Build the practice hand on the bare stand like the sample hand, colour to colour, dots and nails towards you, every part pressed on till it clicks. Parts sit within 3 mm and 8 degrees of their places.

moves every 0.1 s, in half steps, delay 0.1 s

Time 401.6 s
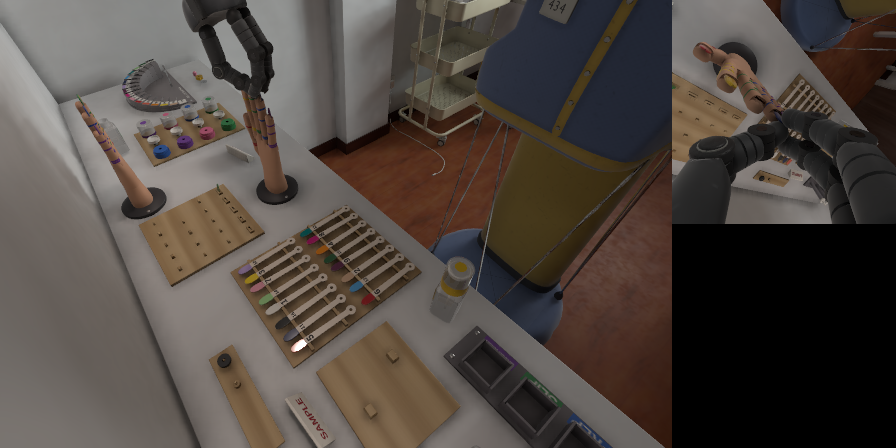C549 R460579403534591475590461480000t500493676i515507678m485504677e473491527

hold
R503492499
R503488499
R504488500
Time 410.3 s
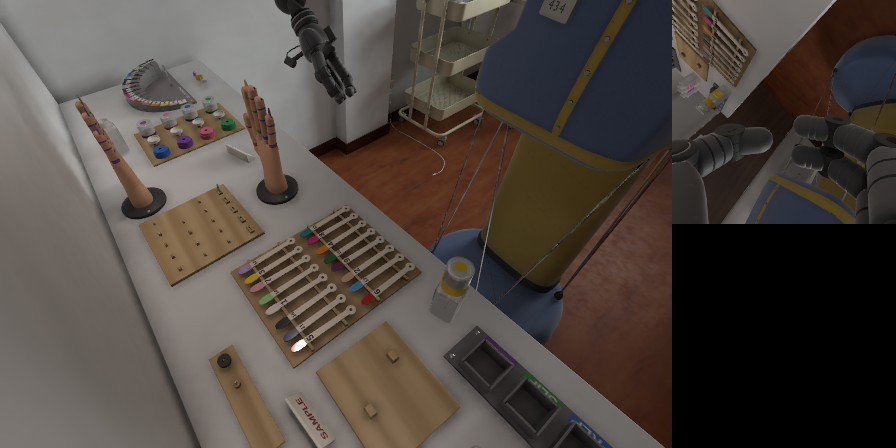C549 R502610441544565438529555578017t500478658i515517660m485518660e518546592

R539592544491496504500t500501500i500501500m500501500
R535590543495498504500t500499501i500502501m500502501
R535594543500500504500e545522519
R532594544501498505500e538518515
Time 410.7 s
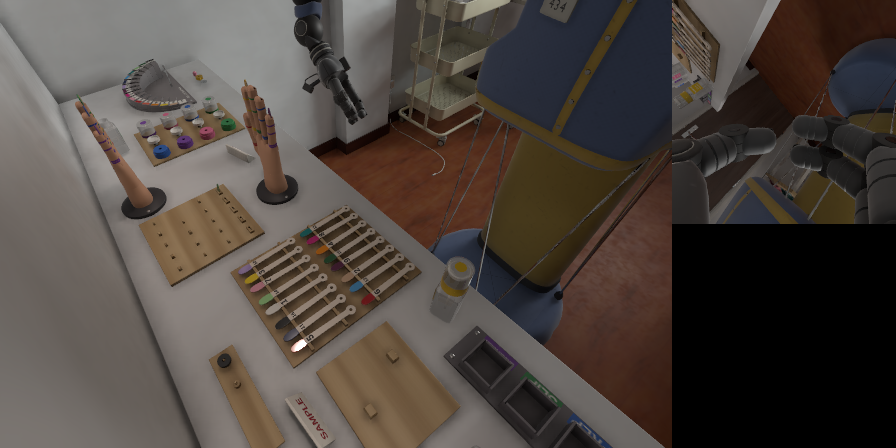C549 R510631451544561434526561575014t500481658i515517659m485518659e532554598

R529594545503498506500e534514513
R527590546506500506500
R528590547508500507500
R527590548508498507500e510500503
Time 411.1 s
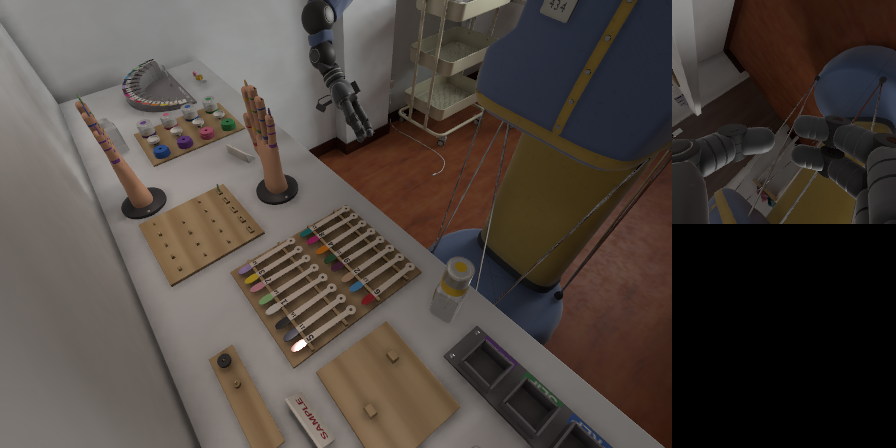C549 R517653461543563435523561575016t500480658i515518660m485518660e539557601

R527590548509496505500e502500501
R525588549510498506500e486484496
R526584547510498506500e473472491
R526582547510496506500
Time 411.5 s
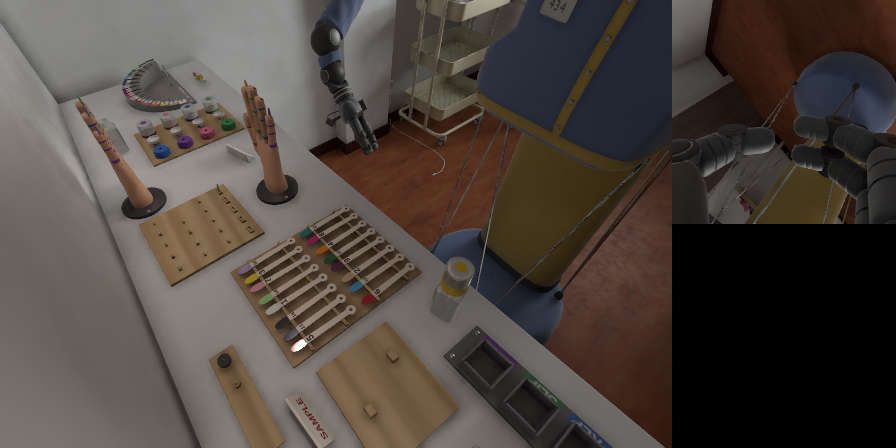C549 R522673472542568440520558579016t500480658i515518660m485518660e538555601

R525580549512496507500
R524584553512496507500
R525584556512494507500
R527584557512494507500
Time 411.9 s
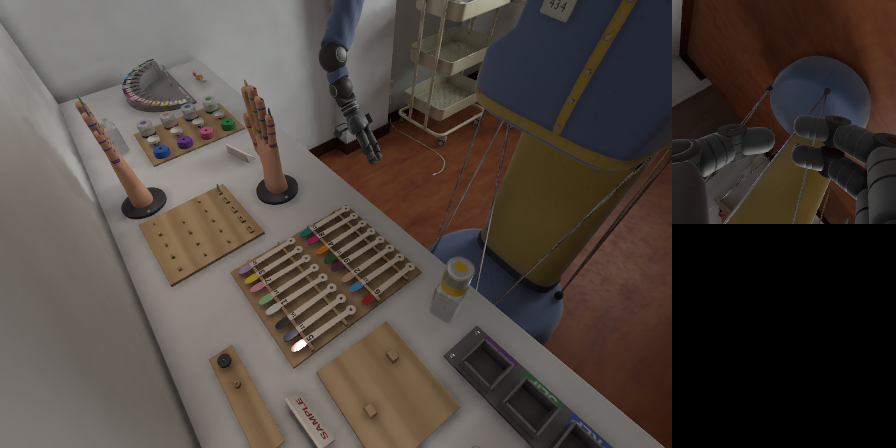C549 R527692484541574446515552584016t500480658i515518660m485518660e528548597

R525584556514494508500
R526584559514492508500
R526582559514492508500
R523582560514492508500
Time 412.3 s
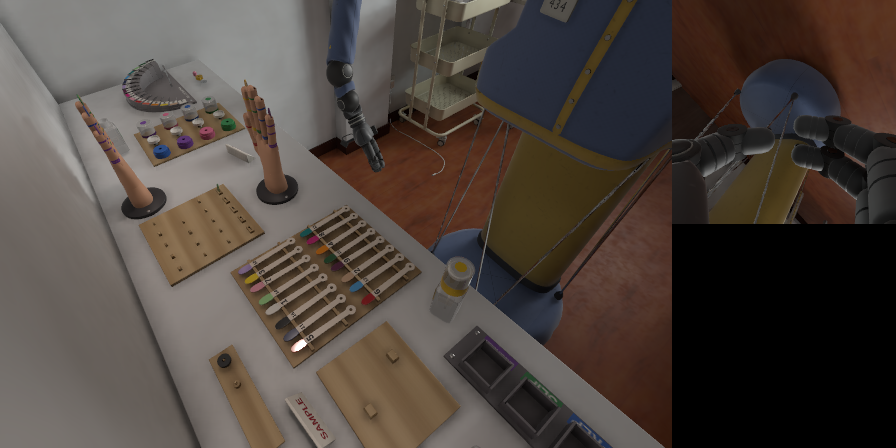C549 R532712497540580456508545589016t500480658i515518660m485518660e514547589

R522584561513490510500
R522582561513488510500
R522582561513488510500e460546461
R520584560512488511500
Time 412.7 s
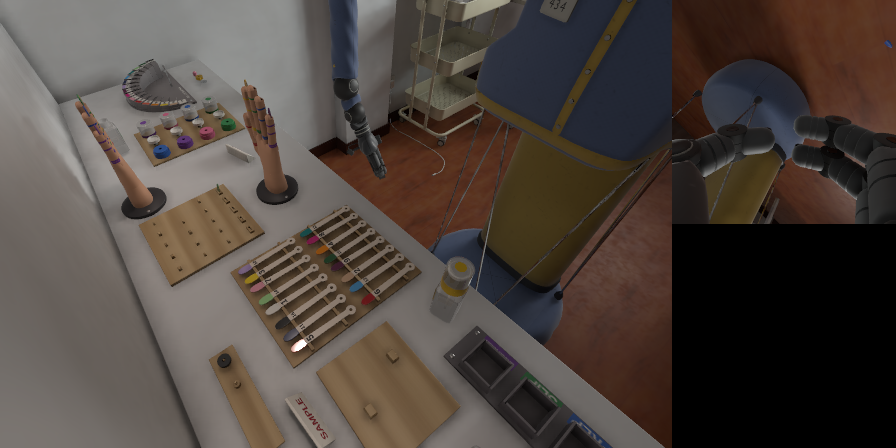C549 R537731511538586466498537593016t500480658i515518660m485518660e503554580

R519586562514488512500
R516586560514486512500
R514586559513484514500
R513588558513484514500
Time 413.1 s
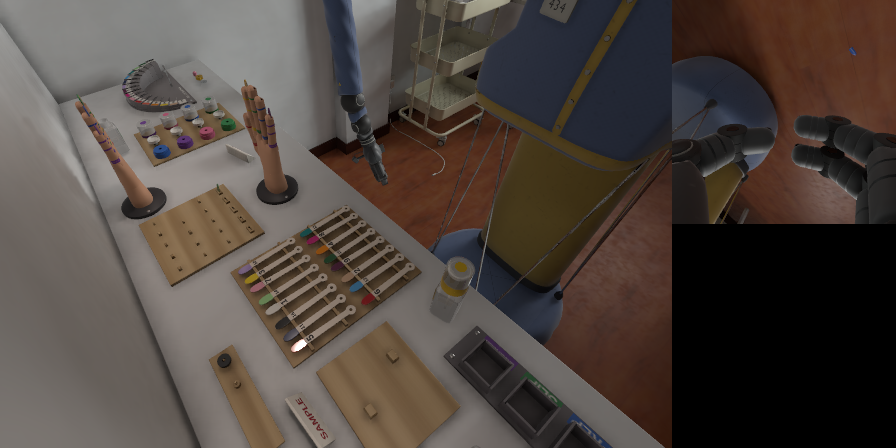C549 R540750524534591478486528595016t500480658i515518660m485518660e495566570

R510592554512482516500
R506594550511482518500
R503596546510480519500
R499598538509478521500e499598442
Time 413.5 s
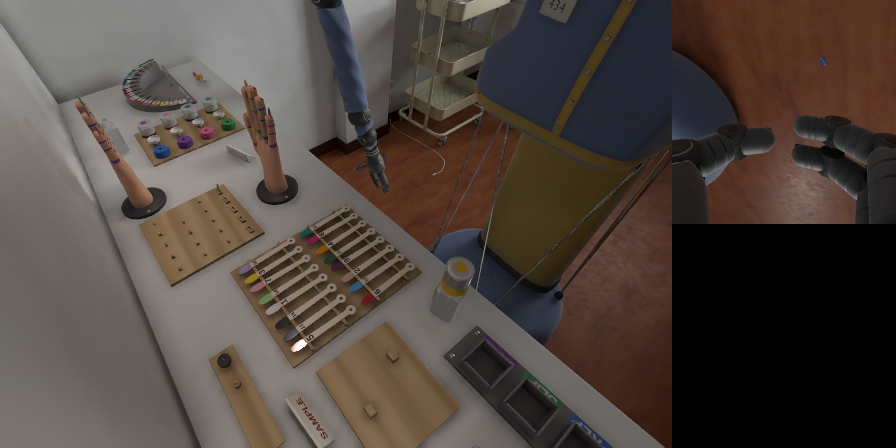C549 R542771537526596489471519594016t500480658i515518660m485518660e492583560

R495600529508478523500e506604439
R490598517508478523500e520600449
R487590506505478524500e539592472
R488576500503480523500e550572494
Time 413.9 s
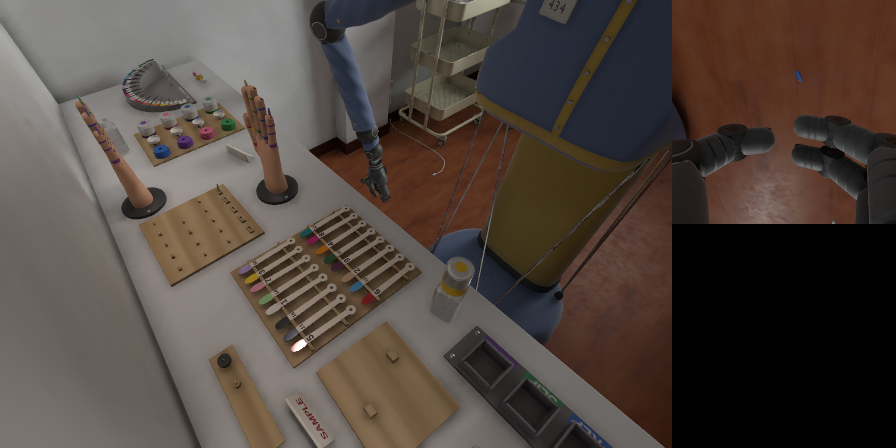C549 R540794544513599497454509588016t500480658i515518660m485518660e493604548

R489556498501484519500e546556504
R491536499501488514500e535538504
R497514498e518520501
R500500500501498503500
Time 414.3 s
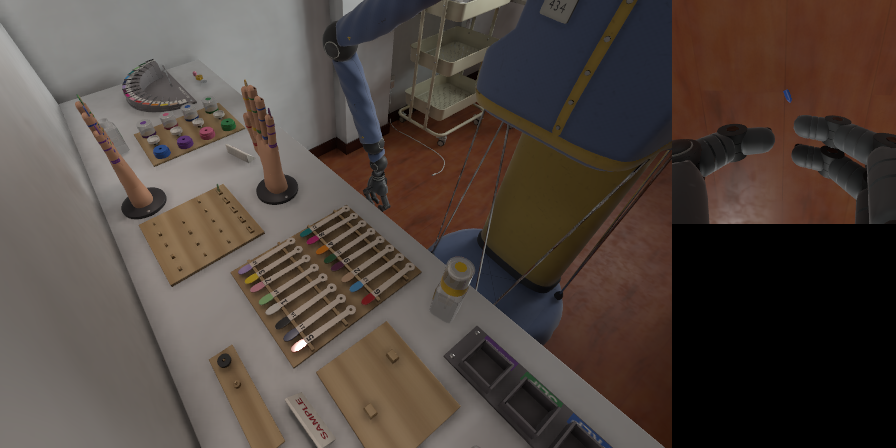C549 R537807544501600499442501582016t500480658i515518660m485518660e502616547

R498496499
hold
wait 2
R497498501
hold
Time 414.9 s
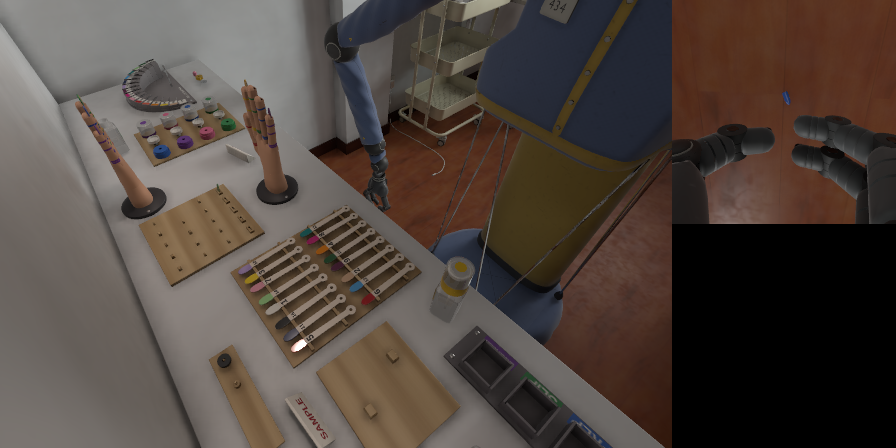C549 R537808544500600499442501581016t500480658i515518660m485518660e503617548

hold
hold
R500508500
R502522501
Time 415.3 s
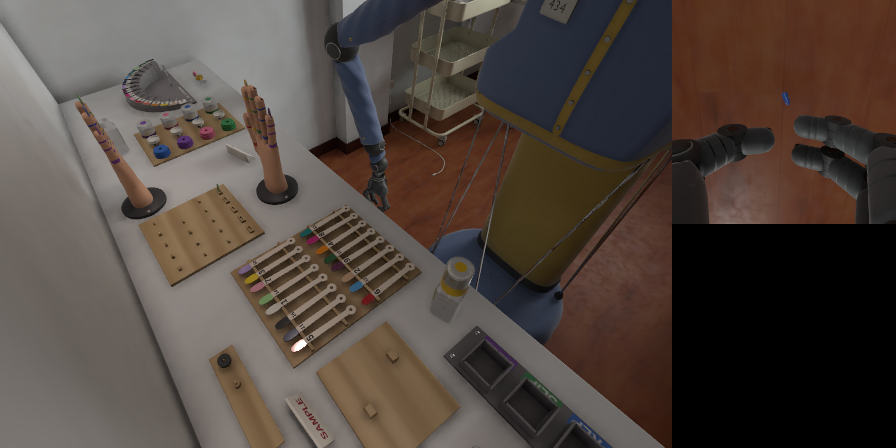C549 R537808544500600499442501581016t500480658i515518660m485518660e503617548

R502536501500498500500
R501548503
R501554503
R501554505501498503500
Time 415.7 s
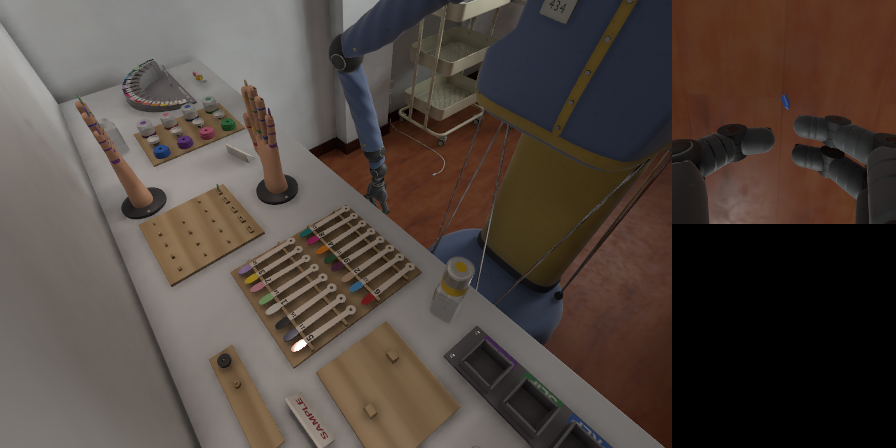C549 R537818544500600499441501581016t500480658i515518660m485518660e506624544

R500552504
R501550503
R501538503
R502526504502498501500
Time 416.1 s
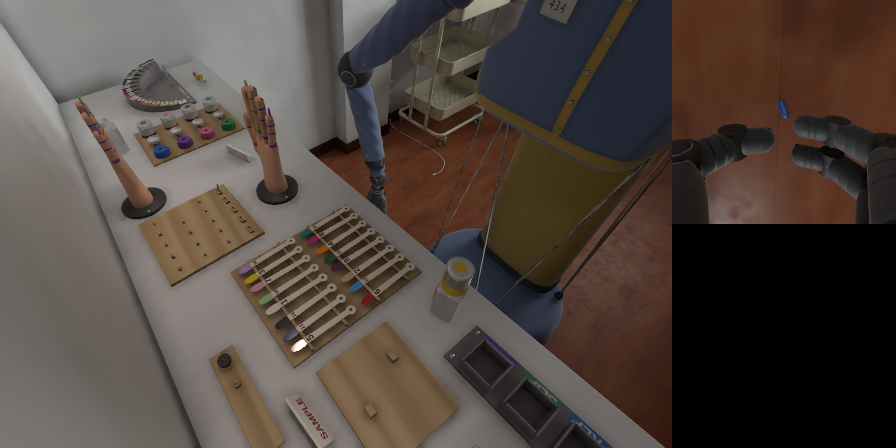C549 R537829545499600499440501580016t500480658i515518660m485518660e513635538

R500512500
hold
R500498500
hold
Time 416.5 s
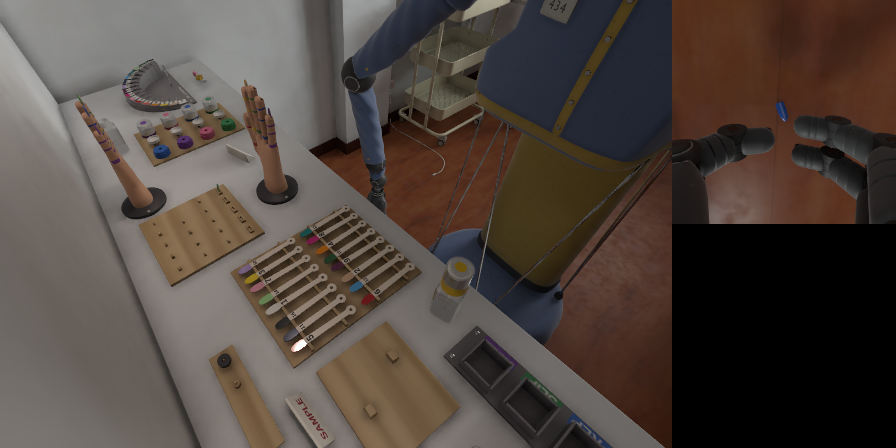C549 R537832545499600499440500580016t500480658i515518660m485518660e516638536

hold
R498506499
R498516499
R499522497501500498500
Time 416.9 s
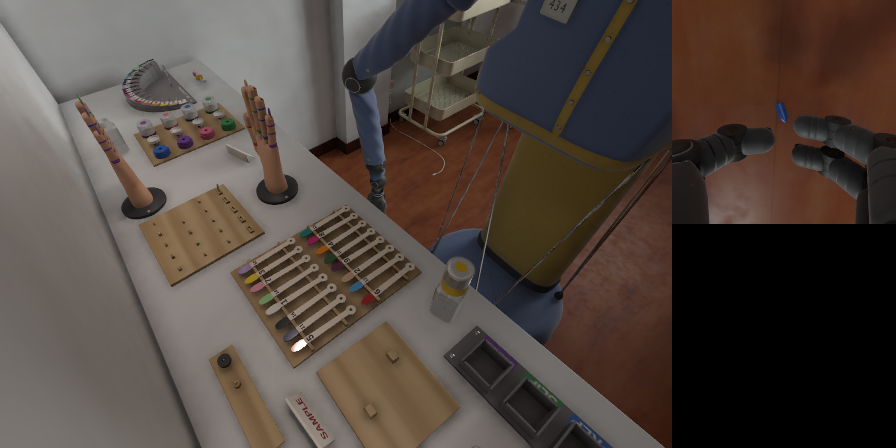C549 R537834545499600499440500580016t500480658i515518660m485518660e517639535

R498522496503500499500
R499520497
R501516498
R499510502
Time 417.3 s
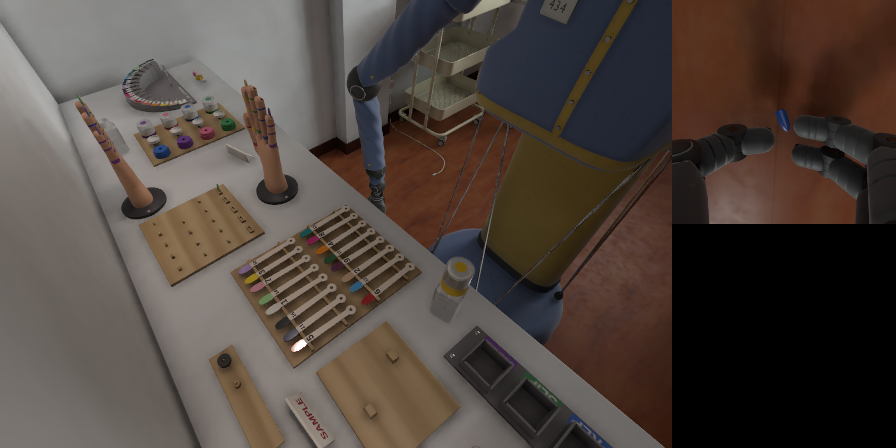C549 R537839545500600500440500580016t500480658i515518660m485518660e520644532

R499506497
R498504499
R500502500
R502502501
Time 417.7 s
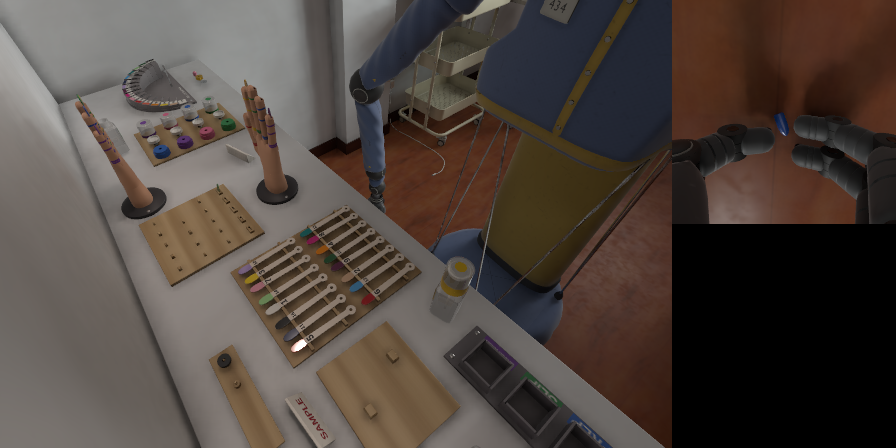C549 R536841545500600500440500580016t500480658i515518660m485518660e522646530

R502502501
R500500500
hold
hold
hold
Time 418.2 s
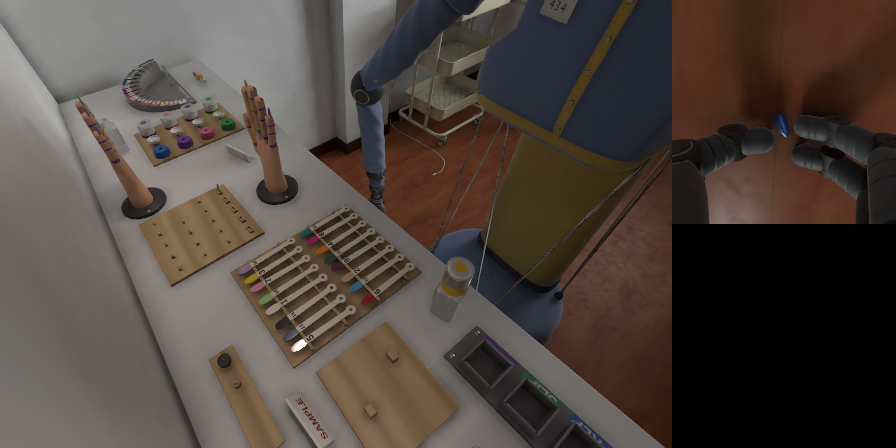C549 R536842545500600500440500580016t500480658i515518660m485518660e523647530

R500500500
hold
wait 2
R500500500
hold
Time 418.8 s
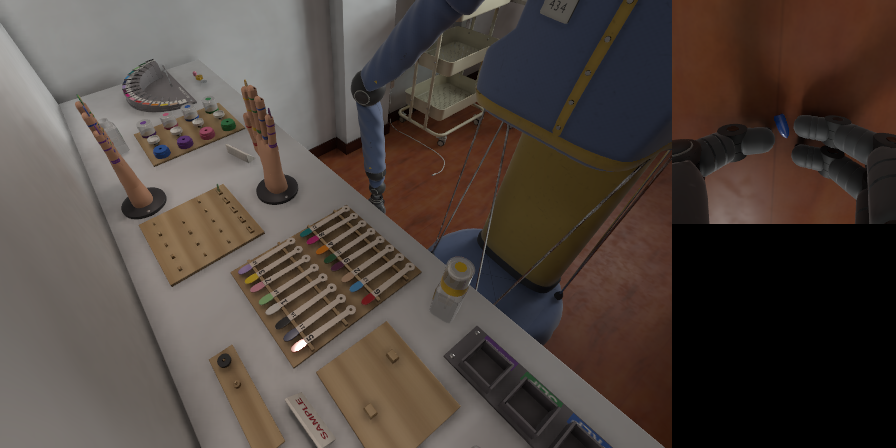C549 R536842545500600500440500580016t500480658i515518660m485518660e524647530

hold
hold
R500500500
hold
hold
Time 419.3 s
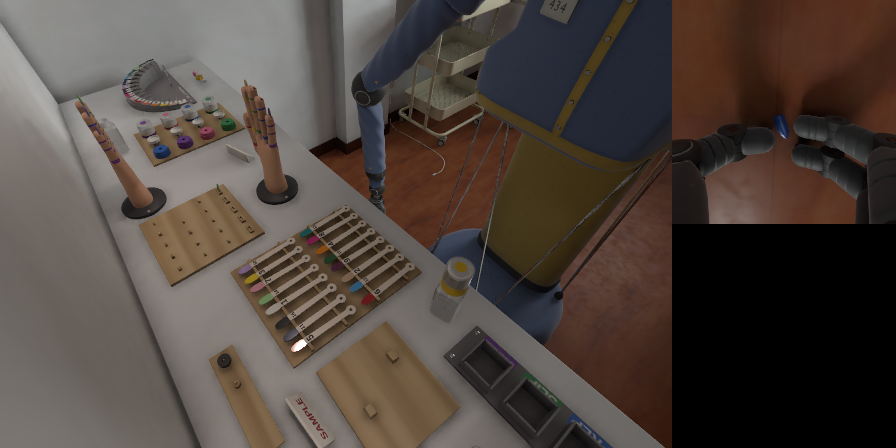C549 R536843545500600500440500580016t500480658i515518660m485518660e524648529

R500498500
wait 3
R500500500
hold
R501498498
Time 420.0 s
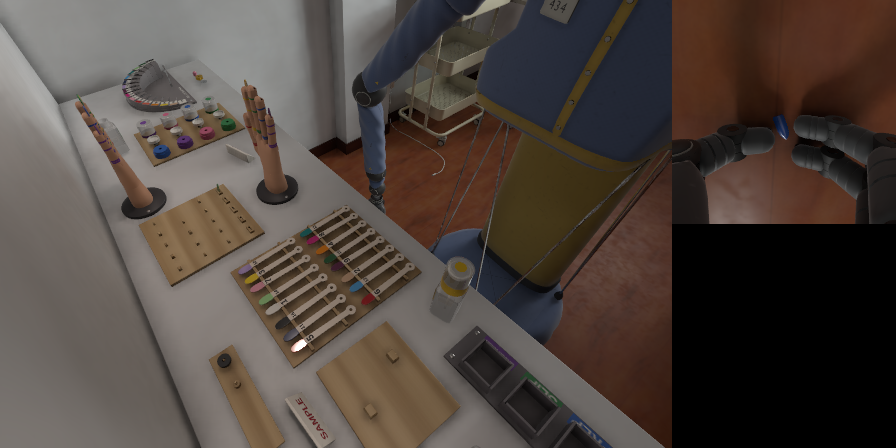C549 R536843545500600500440500580016t500480658i515518660m485518660e525648529

hold
hold
R500500500
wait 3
R502498501i500501501
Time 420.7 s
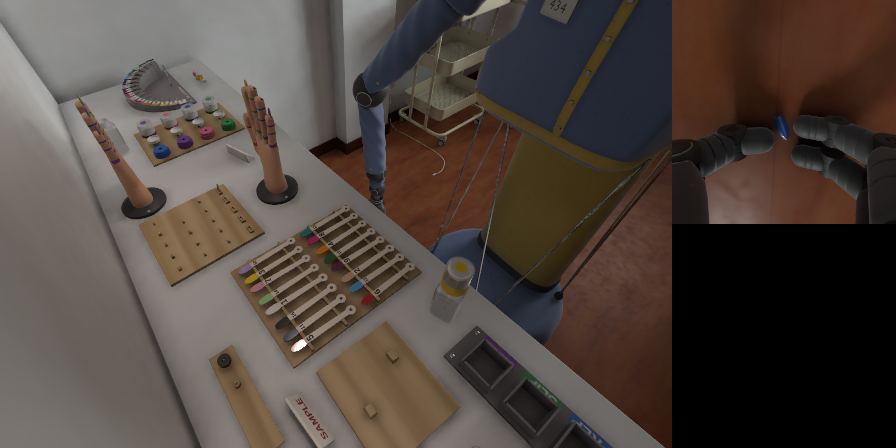C549 R536843545500600500440500580016t500480658i515518660m485518660e525649529

R502496501t500500501
R503496502
R503498502
R502500501
R500502500
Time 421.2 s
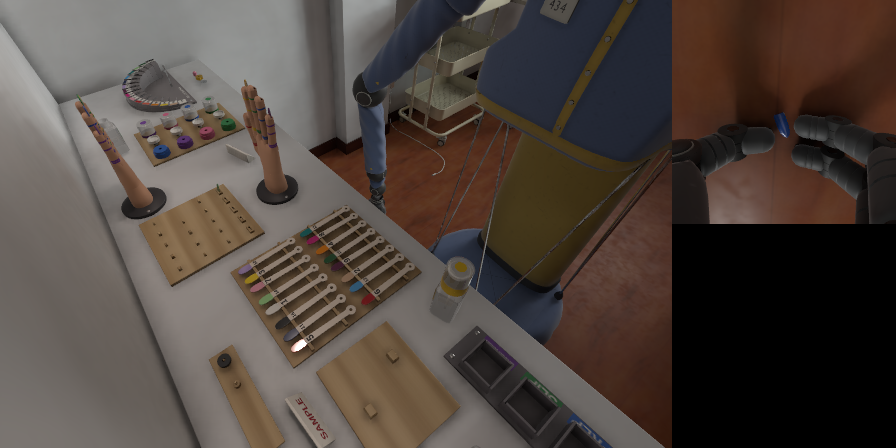C549 R537843545500600500440500580016t500480659i515518660m485518660e525649529

hold
hold
Rt500505500i500495500m500495500
hold
hold
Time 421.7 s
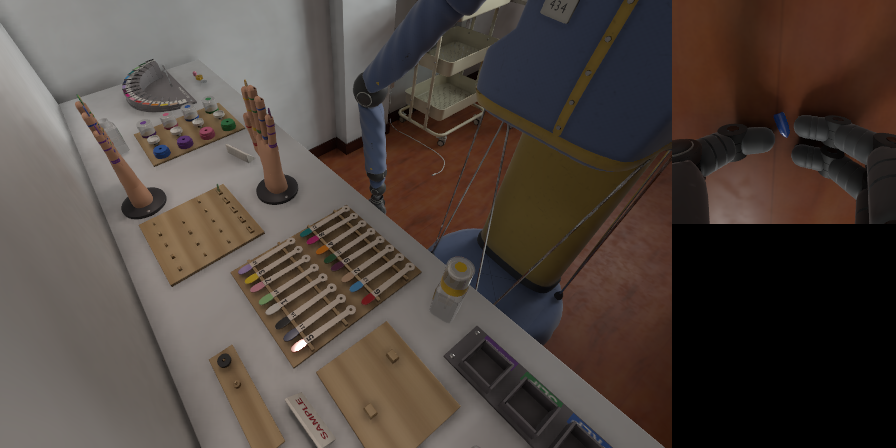C549 R537843545500600500440500580015t500481659i515518660m485518660e525649529

Rt500504500i500495500m500495500
Ri500495500
Rt500503500m500496500
Rt500501500i500499500m500495500
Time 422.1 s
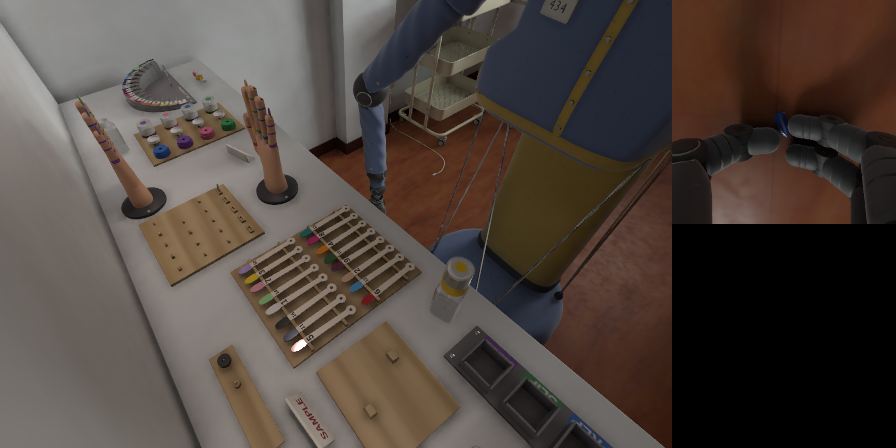C549 R537843545500600500440500580004t500486658i515512660m485512660e525649529

Rt500499500m500499500
Rt500501499i500499499
Rt500503499i500497499m500499499
hold
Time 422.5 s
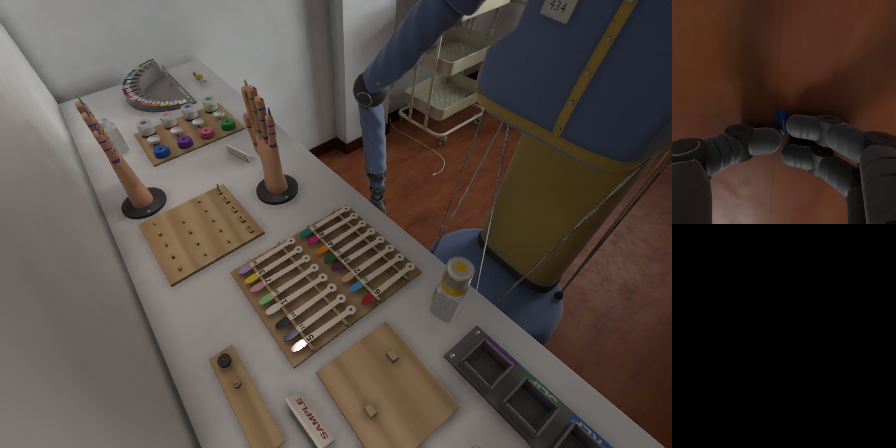C549 R537843546500600500440500580002t500486658i515511659m485509659e525649529

hold
R501496498
R501490498
R500482500
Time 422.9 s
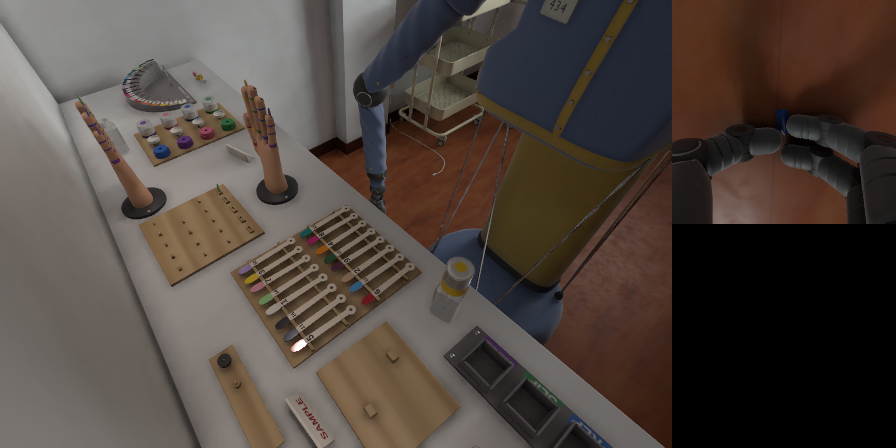C549 R537843545500600500440500580001t500487658i515512660m485508659e525649529

R499478502t500501500m500501501
R499478502
R502480501t500501499
R501484498t500502499i500497499
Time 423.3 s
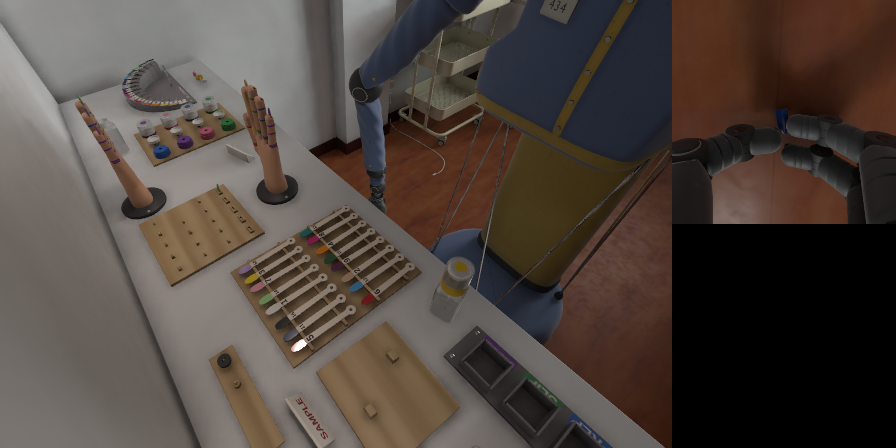C549 R537840545499600500440499580001t500486659i515511660m485509659e522645531

hold
hold
hold
R500488500
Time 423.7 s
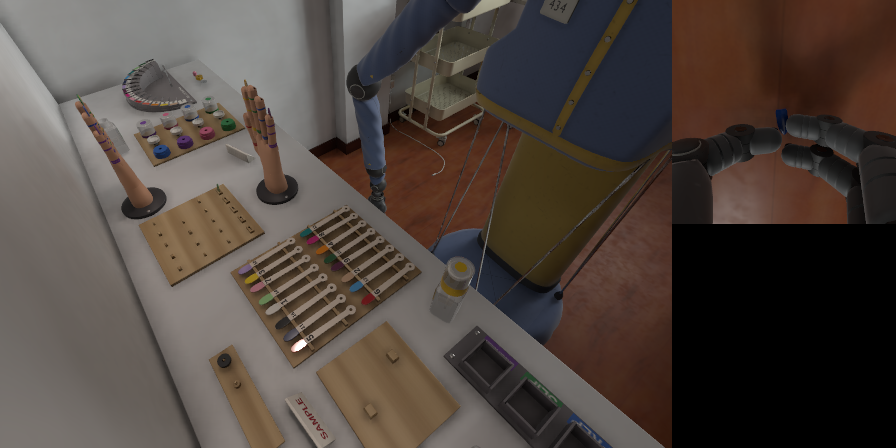C549 R537838545500600500440500580001t500486659i515511660m485509660e520644532

R500480500
R499474502
R500474500
R498472499
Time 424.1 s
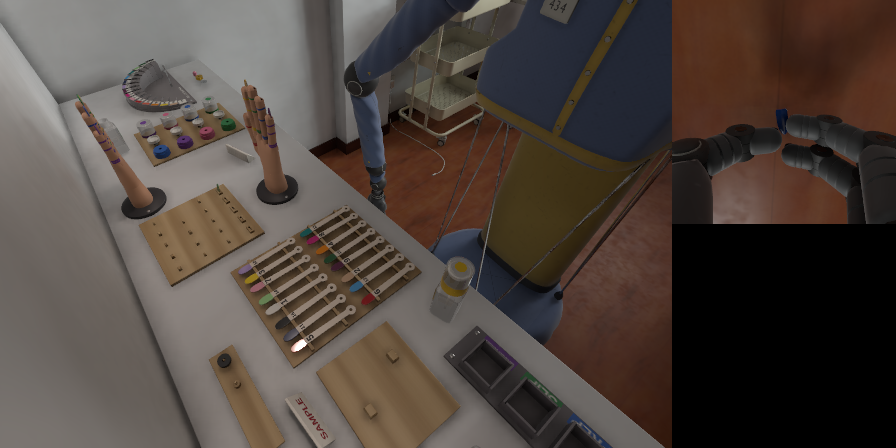C549 R537835545500600500439499580001t500486659i515511660m485509660e517641534

R500472500
R503474499
R500474500
R498474499
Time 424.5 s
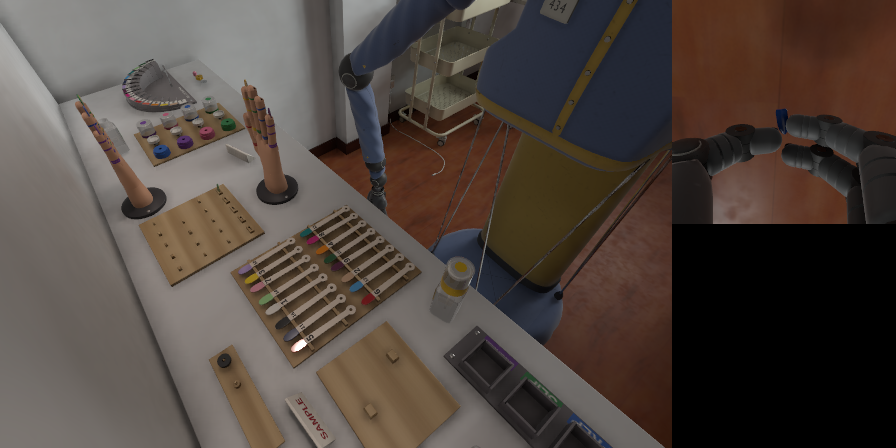C549 R537829545499600500440499580001t500486659i515511660m485509660e513636537

R500478500
hold
hold
hold
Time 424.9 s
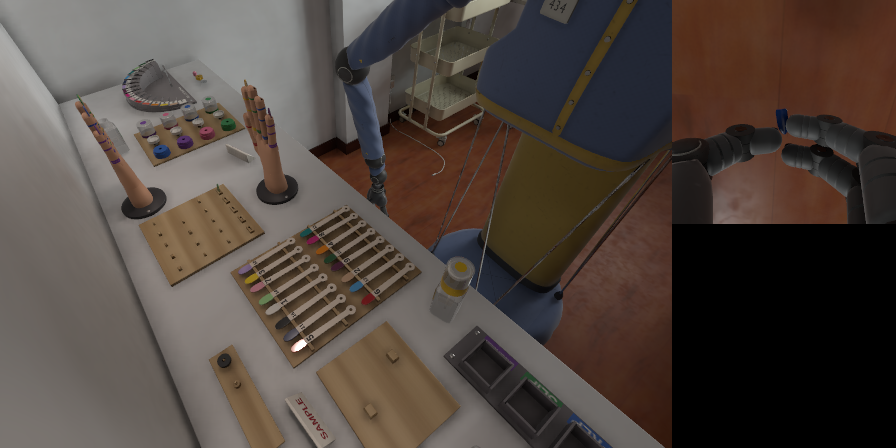C549 R537825545499600500440499580001t500486659i515511660m485509660e511632539

R500496500
hold
R500492500e500498493
R501482498e500490493
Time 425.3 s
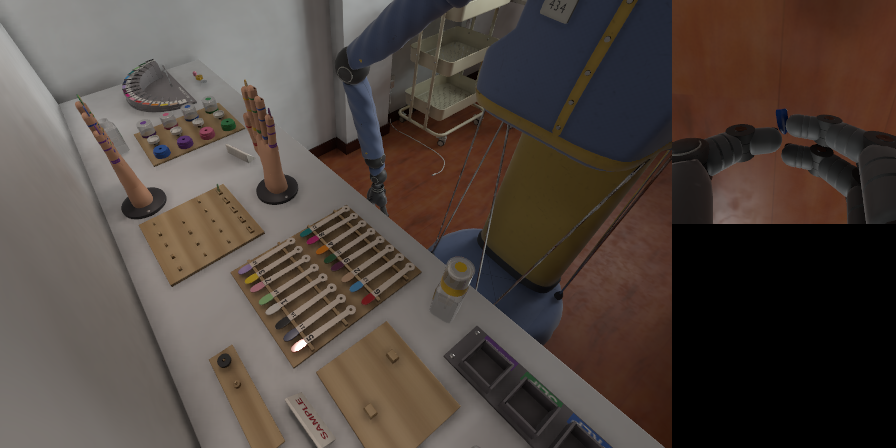C549 R537825545500600500440500580001t500486659i515511660m485509660e511632539

R501470498e503478495
R500462500e504468498
R499454502e502460501
R500448500e498454503
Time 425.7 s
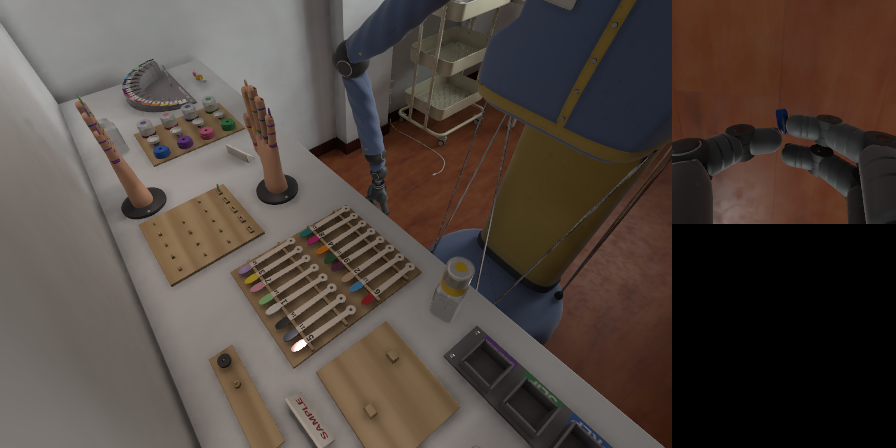C549 R537818545500600500440500580001t500486659i515511660m485509660e510627539

R500452500e500458500
R501456498e501462498
R501458498e504464498
R500458500e504464498
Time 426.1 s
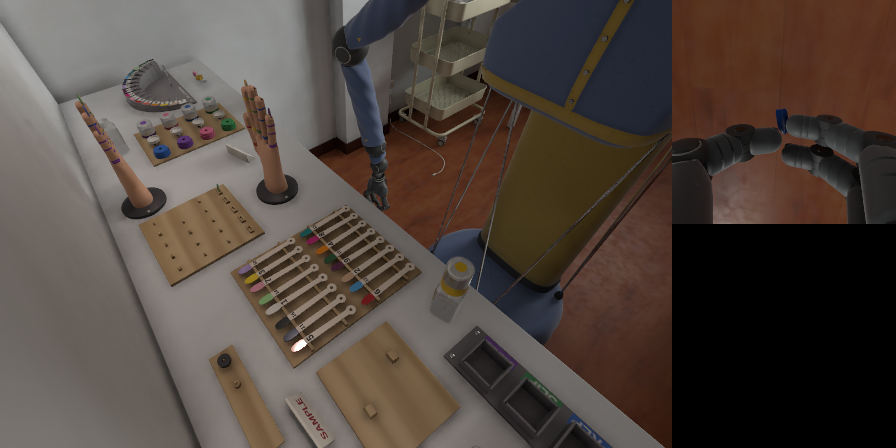C549 R537808545500600500440500580001t500486659i515511660m485509660e509616539

R502456501e504464498
R500456500e503462499
R500458500e504464498
R503458499e504464498
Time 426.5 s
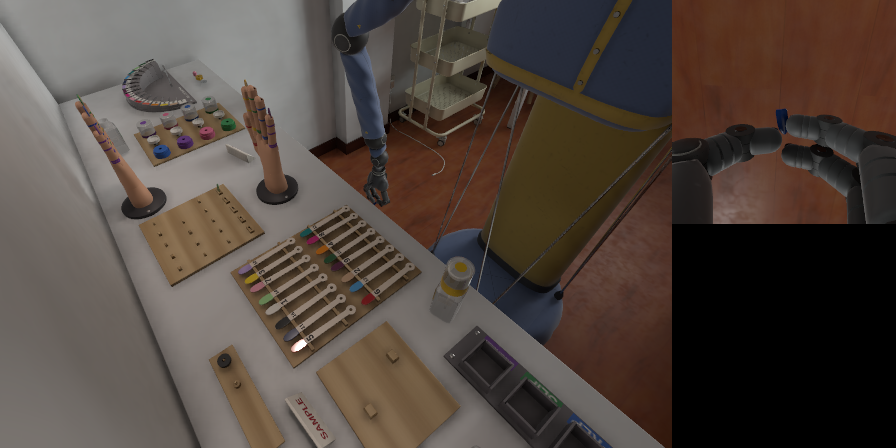C549 R537799545500600500440500580001t500486659i515511660m485509660e509607539

R501460498e504466498
R500460500e503466499
R500460500e504466498
R500458500e504464498
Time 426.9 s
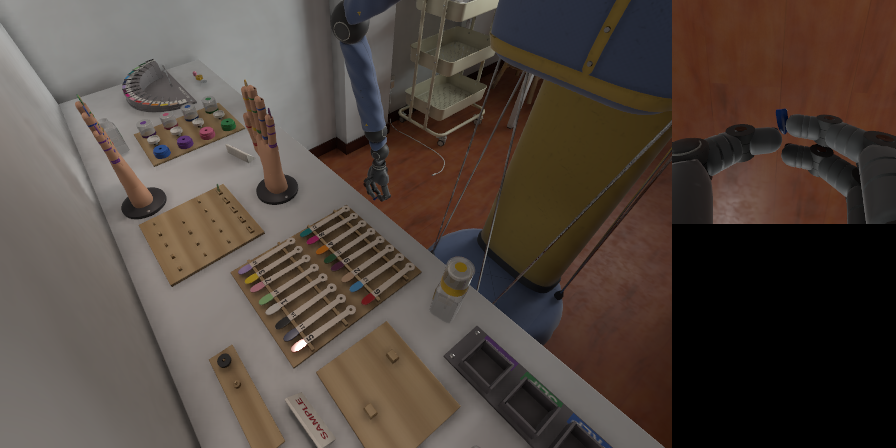C549 R537791545500600500440500580001t500486659i515511660m485509660e510599539

R503460499e504466498
R502460501e504466498
R500460500e504466498
R500458500e503464499
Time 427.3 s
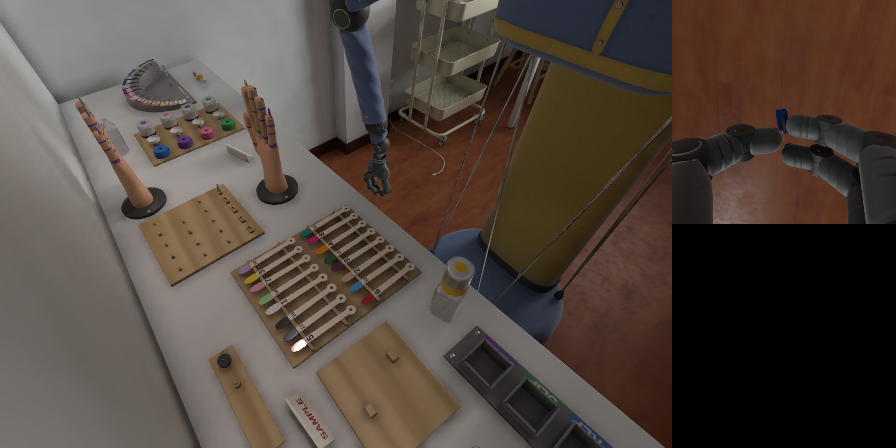C549 R537782545500600500440500580001t500486659i515511660m485509660e510590539

R501462498e504468498
R501470498e509476492
R501482498e509488492
R500492500e507498495
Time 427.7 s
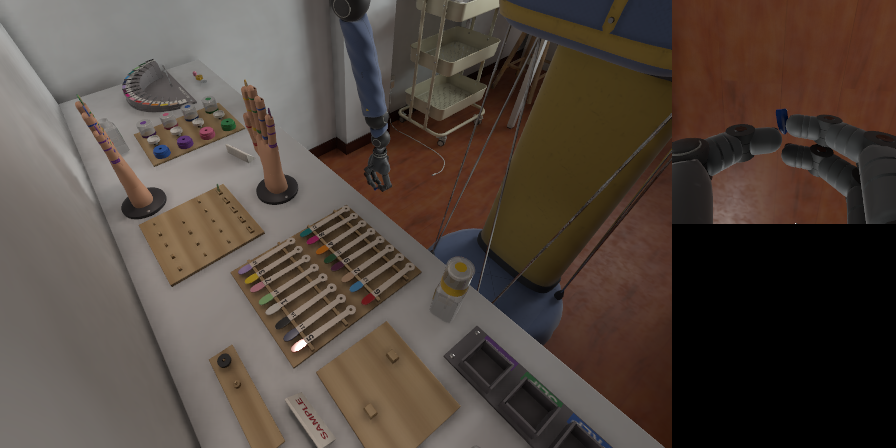C549 R537775545500600500440500580001t500486659i515511660m485509660e510583539

hold
hold
R495484493495510501500
R489472482491518504500
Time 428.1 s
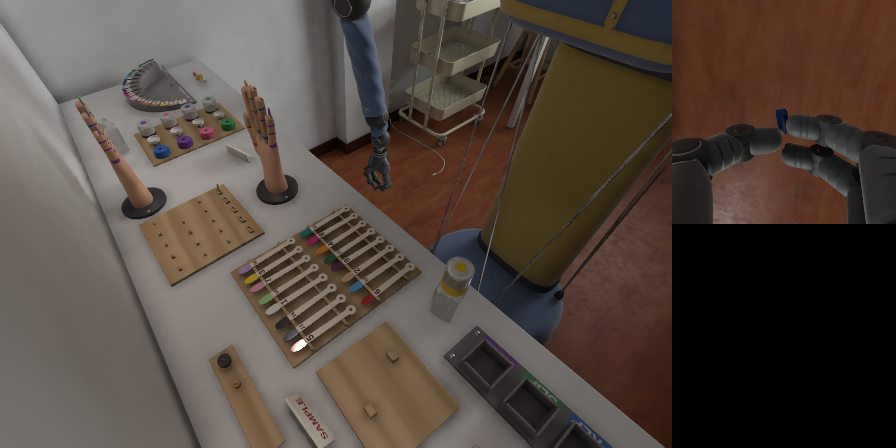C549 R537775545500600500440500580001t500486659i515511660m485509660e511582538

R486460473486526504500
R486452464483530502500
R483444462483532502500
R482440459482534503500
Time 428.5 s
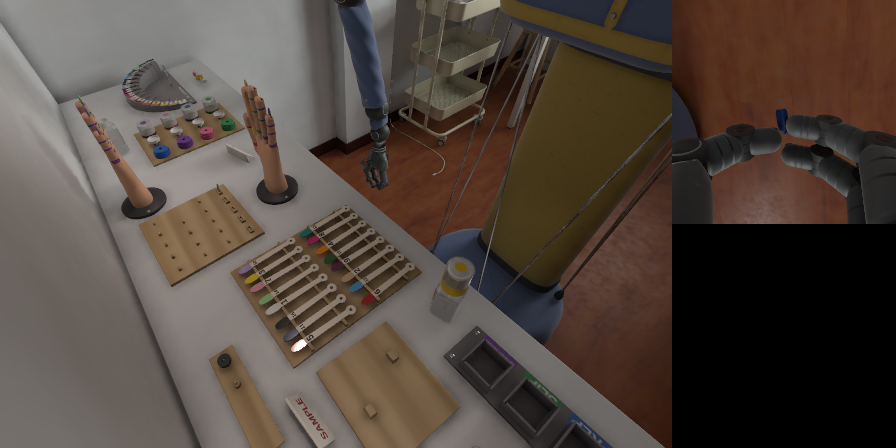C549 R534766538497599490458508590001t500486659i515511660m485509660e509575545

R484440460480534502500m500499500
R486438460479532500500t500503498i500496498
R487434458479532500500m500499499
R486432457479532500500m500499499
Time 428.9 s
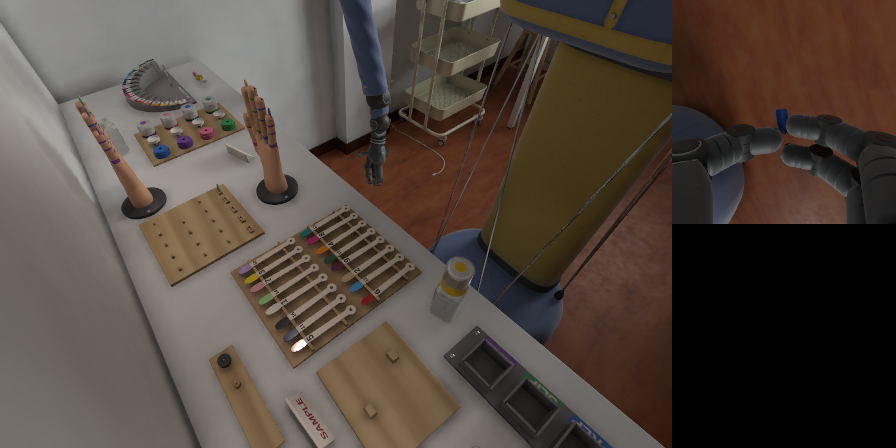C549 R530754529492597478481520596001t500486659i515511660m485508660e508565555

R487432458479532500500
R488430456479532500500
R488428456479532497500
R489426455479532497500e503462527
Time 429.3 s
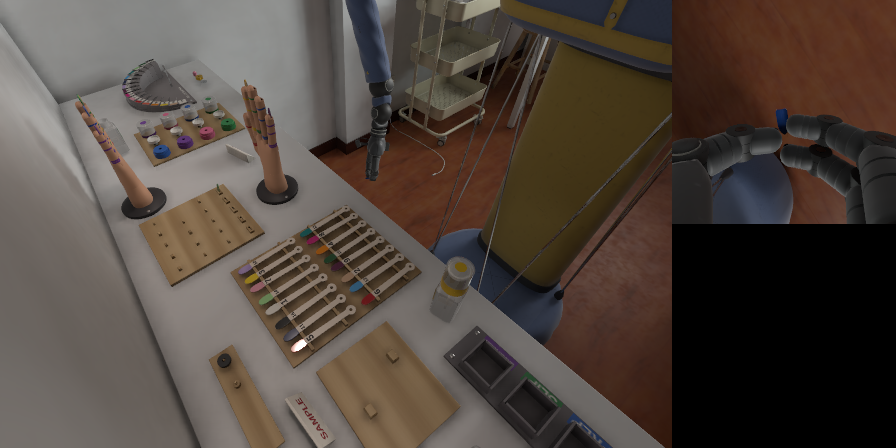C549 R527739519486593467505534594000t500486659i515511660m485508659e509555564

R489426455479530497500e502464524
R488424454477530496500e506464526
R489422452475530495500e507466527
R489420452477530496500e507468525
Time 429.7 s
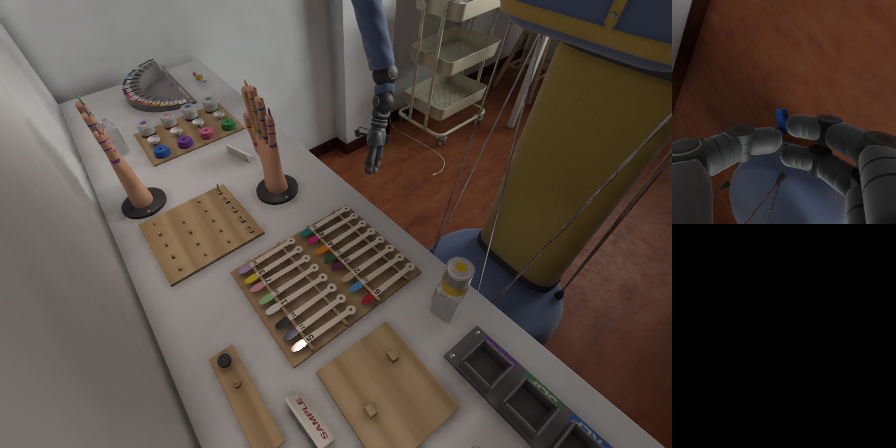C549 R524722509480588457528547584000t500486659i515511660m485508659e509546570

R489420452477530496500e508468523
R489420452475530495500e507470520
R486418453473528494500
R485418450473528494500
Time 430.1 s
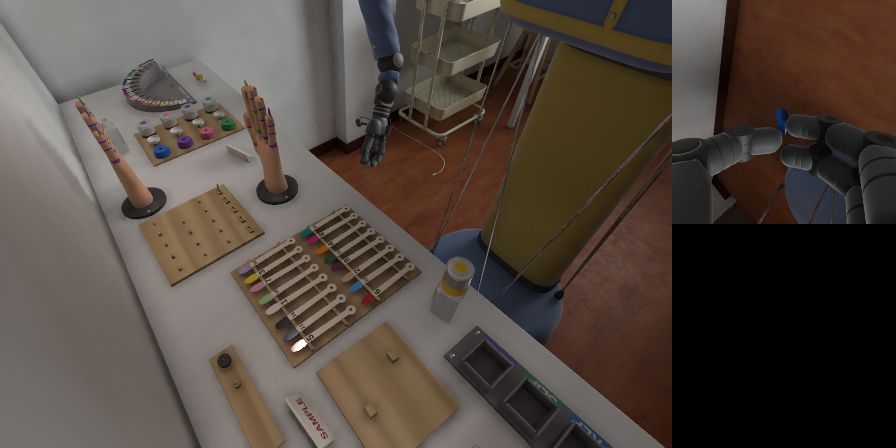C549 R521705498473581448548558566000t500486659i515511660m485508659e510538576

R482416451475528495500
R483416449474528492500
R482414451473526491500
R482414448472526493500
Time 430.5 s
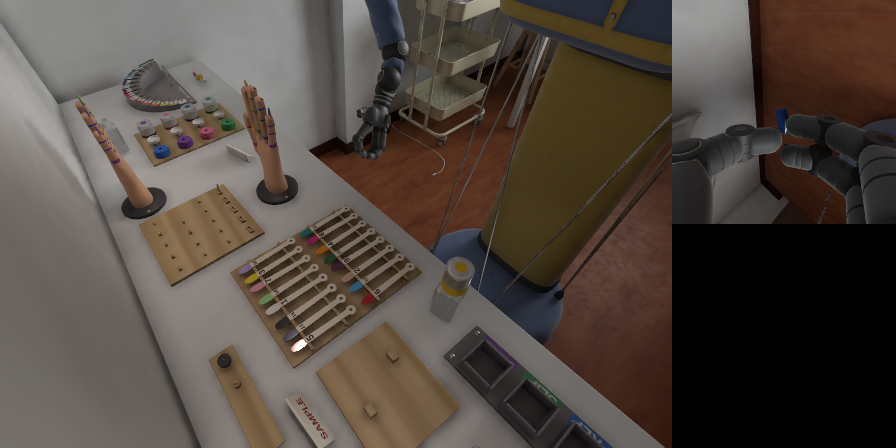C549 R516686487465572440563565542000t500486659i515511660m485508659e512531580

R481416450473526494500
R479414449472524493500
R477414448471524490500e498482503
R477416448471524490500e495484501
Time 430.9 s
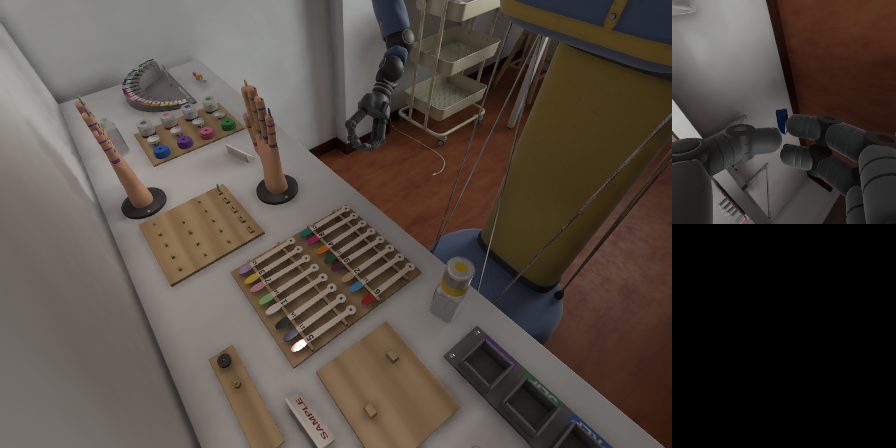C549 R511668475458562434573566516000t500486659i515511660m485508659e513525582

R474414446470522492500
R475416448472522493500
R475418448470520492500
R473418447468520491500
